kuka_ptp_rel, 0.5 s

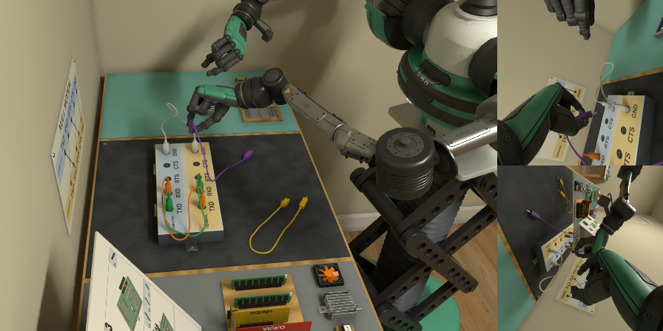R joints 128 105 -126 119 118 -36 -111, 476 -344 1021, 82 -3 -57, 3 100 -1, 14, tips 15 27 124, 15 68 126, 6 43 74, -10 40 66, -21 39 59. L joints 79 5 -88 84 16 -51 38, 561 -194 966, 58 -1 -81, -49 80 -36, 0, tips 17 -35 124, 16 -56 125, 7 -45 62, -10 -42 56, -22 -41 51. Torso joints 275. Base. Camera 842 734 1629, -33 -71 -63, -93 37 7

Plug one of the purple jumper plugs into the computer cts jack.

L: PTP_REL {A1 8.52, A2 -6.88, A3 -12.82, A4 -17.88, A5 23.03, A6 18.47, A7 -37.08}
L: GRIP(0.0)
